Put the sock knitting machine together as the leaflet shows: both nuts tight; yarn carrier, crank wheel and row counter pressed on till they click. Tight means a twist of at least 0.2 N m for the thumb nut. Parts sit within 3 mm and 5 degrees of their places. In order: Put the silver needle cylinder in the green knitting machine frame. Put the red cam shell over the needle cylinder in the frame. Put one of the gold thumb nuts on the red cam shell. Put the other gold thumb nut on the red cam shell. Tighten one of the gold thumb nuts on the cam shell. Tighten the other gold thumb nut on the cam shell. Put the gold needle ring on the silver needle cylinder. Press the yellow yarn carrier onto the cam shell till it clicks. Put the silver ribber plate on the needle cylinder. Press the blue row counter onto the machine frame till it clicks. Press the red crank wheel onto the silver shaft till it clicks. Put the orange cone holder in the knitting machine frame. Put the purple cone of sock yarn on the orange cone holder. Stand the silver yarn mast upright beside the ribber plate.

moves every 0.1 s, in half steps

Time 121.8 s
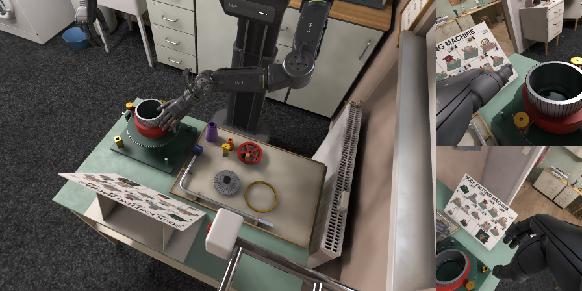C556 R413628436522597496477501403036t513515605i520563605m505564606r491533555l482533550e411605533 L461692415470591528568500573009t548420569i517399598m503397603r486394594l468405578e565635415

Lt474536497i498547502m502550457r505560461l513558474
Lt479527495i500522498r504527458l507535466
Lt489514496i500508498l504509476
Lt495506498i500502500l503500491
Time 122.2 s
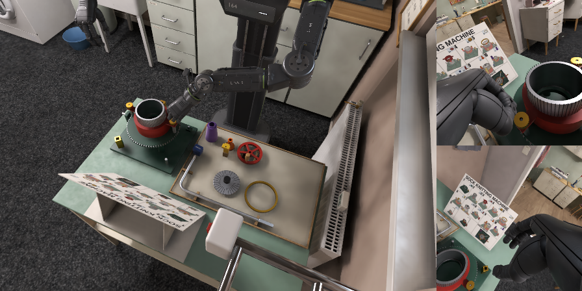C556 R413628436522597496477501403036t513515605i520563605m505564606r491533555l482533550e411605533 L461692415470591528568500573000t522459570i513454606m505463564r492466559l480468556e565635415

Lt498502498i501504499r500500498l501500496
Rt510506500i500508500m500503501r500500501 Li501503499
Rt532521495i501524497m500517502r500500511l500500504 Lt499501499
Rt543539482i502541489m500536499r498520539l498504522
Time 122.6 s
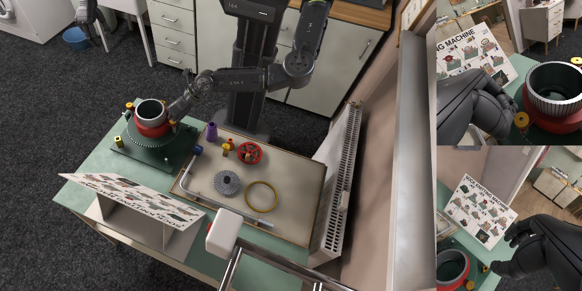C556 R413628436522597496477501403037t526521605i520573605m505569607r491533558l482532551e411605533 L461692415470591528568500573000t519462568i515459605m505464563r492466555l481467550e565635415

Rt533551468i502545479m499549488r493562541l491531537
Rt503554462i501532480m498545480r494586512l487562523 Li500501500
Rt490537473i500515487m499524486r497564491l487563501
Rt490517487r500527486l489539485
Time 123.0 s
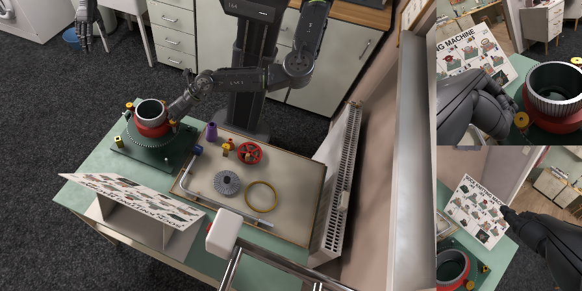C556 R413628436522597496477501403030t558576569i522617585m504621593r485604596l473577587e411605533 L461692415470591528568500573000t518463568i515460605m505464563r492466555l481467550e565635415

Rt496501500i498495505m500496503r500504497
Rt497490508i493470521m499468514r501483510l499499501
Rt491478512i492442524m500429503r503444511l503473513
Rt482468508i495434514m501423472r505423483l511440503
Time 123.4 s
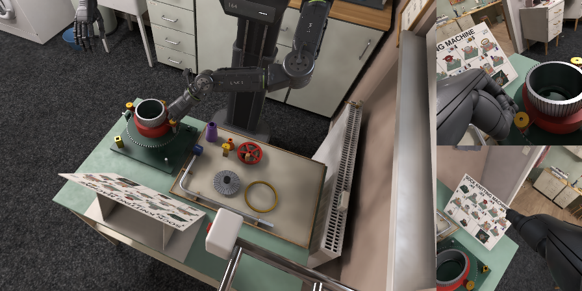C556 R413628436522597496477501403000t546576572i515590603m503587605r487593600l468593581e411605533 L461692415470591528568500573000t518463568i515460605m505464563r492466555l481467550e565635415

Rt473463497i499451502m502450458r505440461l513439476
Rt479474495r503473462l507462464
Rt487484494r501495482l505490476
Rt495495498i501496499m500499497r500499494
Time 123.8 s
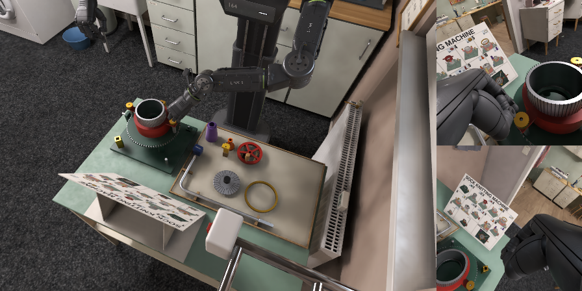C556 R413628436522597496477501403000t521539570i514543606m505537564r492533560l480532554e411605533 L461692415470591528568500573000t518463568i515460605m505464563r492466555l481467550e565635415

R504502502t498499499r500500496l501500496 L503498503497500500500
R505528506494498505500t499499499m500500499r500501496 L504500507490506501500
R508562512490496509500 L505504512483514502500
R509598516482492513500t499499499i500499500 L505508514473522503500
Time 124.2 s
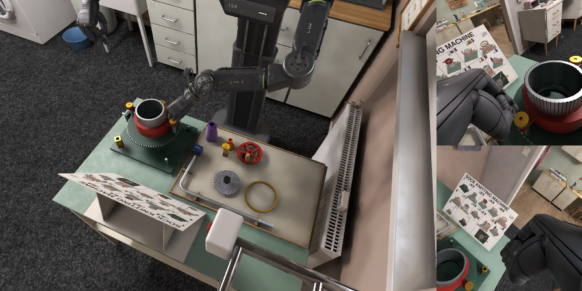C556 R413632436520598494478498402000t519538568i515541605m505537562r492534556l481532550e412605536 L462692415471592525571503571000t518463568i515460605m505464563r492466555l481467550e565635416

R511620517480492516500 L505508517469526504500
R509632516478492518500t499500500 L506510519464530506500i500499500
R509636516478492518500 L506512519463530504500
R511636515478490518500 L508514517463530504500
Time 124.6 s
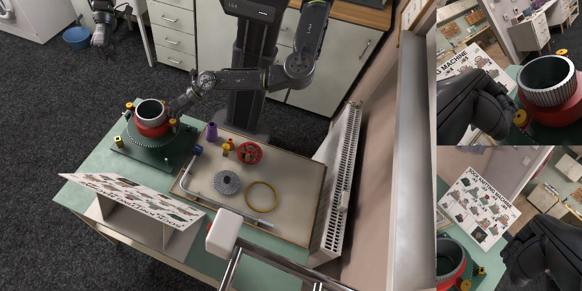C556 R414654438511598483483485403000t518537568i515539604m505537562r492534555l481532550e413607543 L462694418471595510581518556000t518463568i515461604m505464563r492466555l481467550e566637416

R511636515478490518500 L506514516464528506500
R509632516480492516500 L506514516469526504500i499500500
R511624515482492516500 L505512514472524505500
R512616513485492514500 L504512513476520503500i500499500e500506503
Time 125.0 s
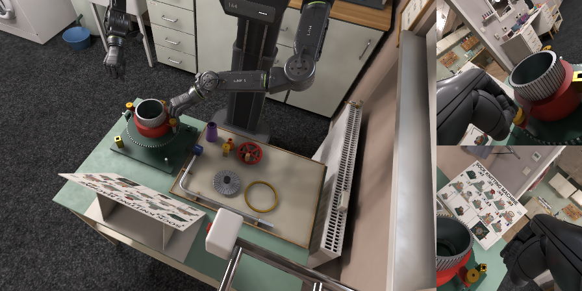C556 R414674440503596473489473404000t518537568i515539604m505537562r492534555l481532550e413610543 L463696420470595498587529540000t518463567i515462604m505464563r492466555l481467550e568640417

R512608510488492511500 L505516512481516503500i500498501
R509596510493496507500 L505514509487510501500i500499500
R507582507496498504500 L505510506493506501500
R504556507 Li500499500
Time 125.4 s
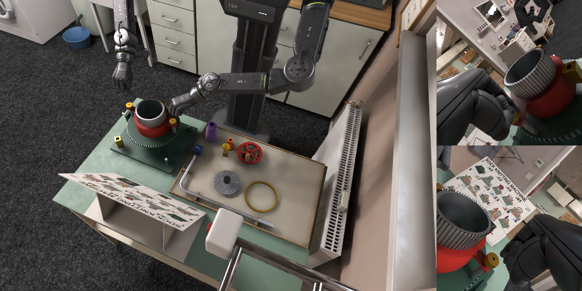C556 R416694441499594466495466406000t518537568i515539604m505537562r492534555l481532550e414621541 L463699421468594490590534528000t518463567i515462604m505464563r492466555l481467550e568641417

R503530506 L503500503
R503510503
hold
hold
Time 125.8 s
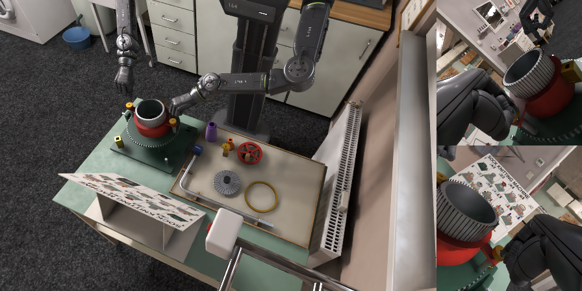C556 R416698442498594466495466406000t518537568i515539604m505537562r492534555l481532550e415624541 L463699421468594489590534527000t518463567i515462604m505464563r492466555l481467550e568641418

hold
R506510500 L504506502
R508520500 L504512502
R507528502 L504520502
R504526502 L503522503
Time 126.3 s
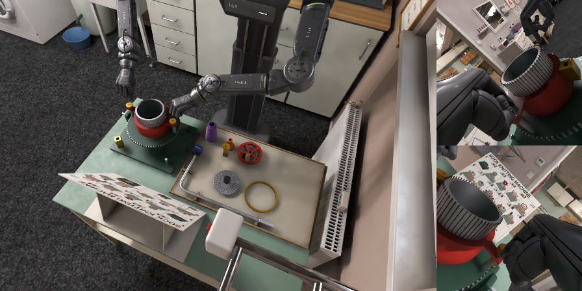C556 R416701441498594466495466406000t518537568i515539604m505537562r492534555l481532550e416627541 L463701421468594489590534527000t518463567i515462604m505464563r492466555l481467550e568642418

R503520500 L503518500
R502510496 L500510497
hold
R501500499
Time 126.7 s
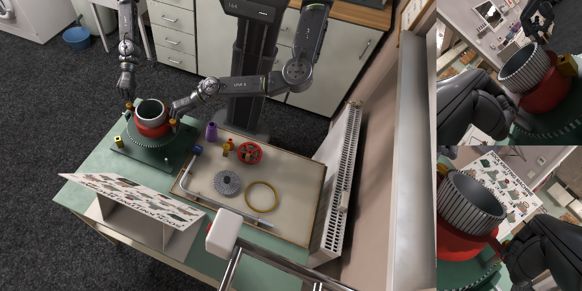C556 R416704441498594466495466406000t518537568i515539604m505537562r492534555l481532550e417630540 L463704421468594489590534527000t518463567i515462604m505464563r492466555l481467550e568644419

L503500500
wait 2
R503498500 L504498499
R504498496 L505498493
R505498490 L506498489
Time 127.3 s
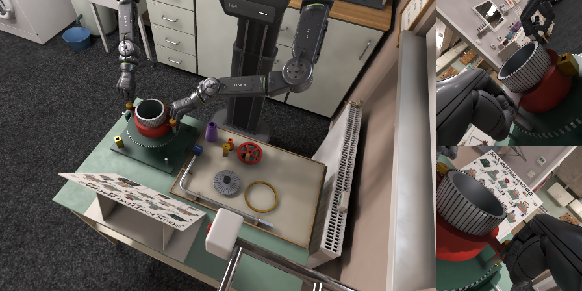C556 R416704441498594466495466406000t518537568i515539604m505537562r492534555l481532550e417630540 L463704420468594489590534527000t518463567i515462604m505464563r492466555l481467550e568644419

R508496488 L508498488
R506498486 L508498488
R506496486 L505498487
R503498486i499503501 L503498486
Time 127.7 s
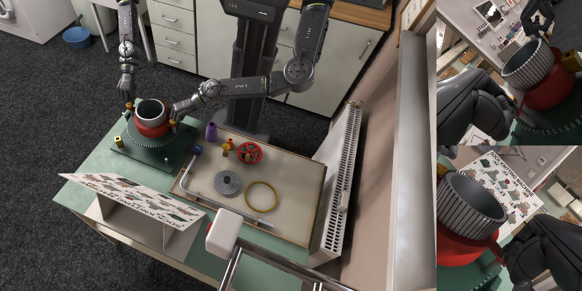C556 R417704439498594466495466406000t518537568i515536603m505537562r492534555l481532550e416630538 L464704419468594489590534527000t518463567i515463604m505464563r492466555l481467550e569643419

R505498485i499503501 L502498485i499498501
R504498483i499504502 L504498483
R501498483i499506502 L504500483
R498498483i498507503 L499500484i499495502
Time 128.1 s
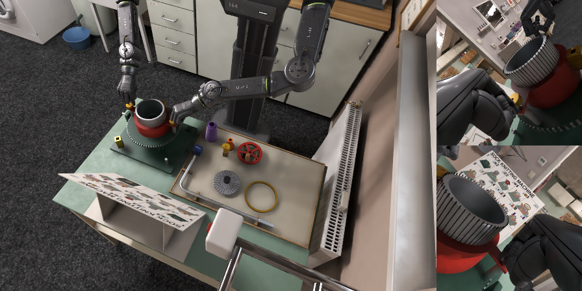C556 R418704436498594466495466406000t517537568i516533602m505537562r492534555l481532550e416630535 L464703416468594489590534527000t518463568i515465603m505464563r492466555l481467550e569642418

R495500486i498509503 L498500486i499494502
R491500487i498510504 L493500487i498493502
R488500490i498508503 L491500490
R486500491i498508502 L488498492i498493502
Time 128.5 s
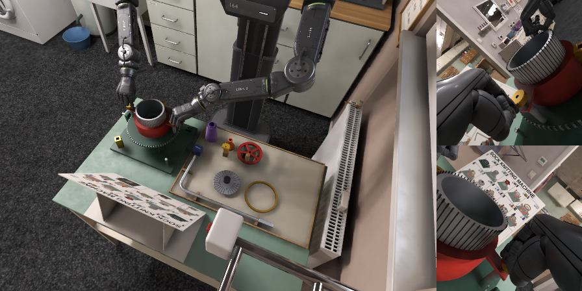C556 R417704433498594466495466406000t518537568i514541605m505537562r492534555l481532550e416631533 L464704413468594489590534527000t518464568i515464603m505464563r492466555l481467550e568642418

R485498495i499507502 L486498497i498492502
R486498497i499505501 L485498498
R487498501i500501500 L484498501i498491503
R489498502i501496499 L486498505i498491503
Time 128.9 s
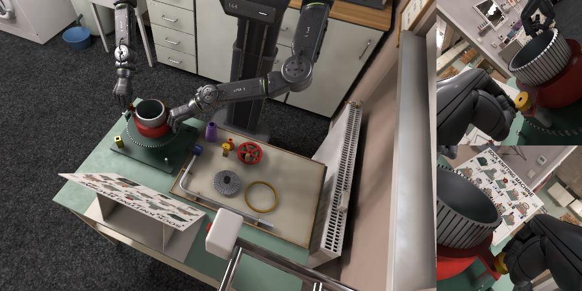C556 R414704432498594466495466406000t518537568i514546606m505537562r492534555l481532550e416630532 L462704411468594489590534527000t518463568i515461604m505464563r492466555l481467550e566641418

R488500505 L486498508i498491502
R490498507i500496499 L487498509
R491498508i500498499 L490498509i500501500
R493498510i500496499 L493498510i501507498
